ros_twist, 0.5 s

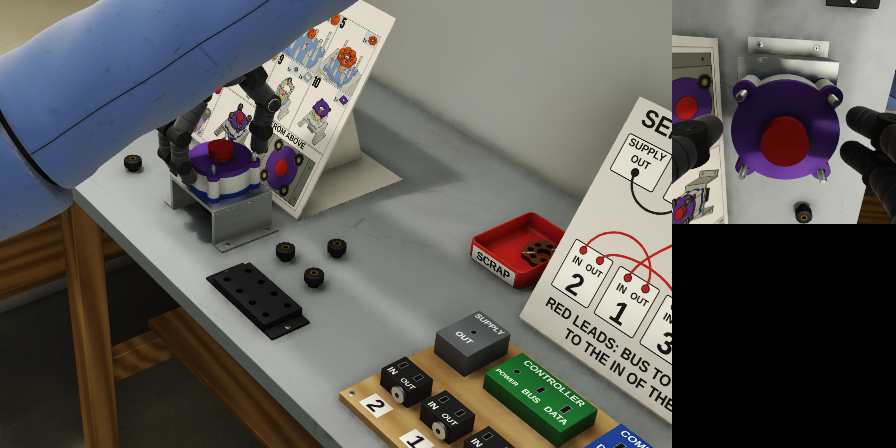R 620 -24 102, 0 1 -100, -99 12 0, 96, tips 0 -60 177, 15 58 178, -15 58 178. Camera -159 -977 832, 60 57 -56, 71 -70 5

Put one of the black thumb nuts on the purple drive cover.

twist: {linear: {x: -0.009, y: 0.076, z: 0.102}, angular: {x: 0.00, y: 0.00, z: 0.51}}
gripper: {position: 0.071}
thumb: {thumb_x: 0.000, thumb_y: 0.027, thumb_z: 0.000}
index: {index_x: 0.000, index_y: -0.026, index_z: 0.000}
middle: {middle_x: 0.000, middle_y: -0.026, middle_z: 0.000}
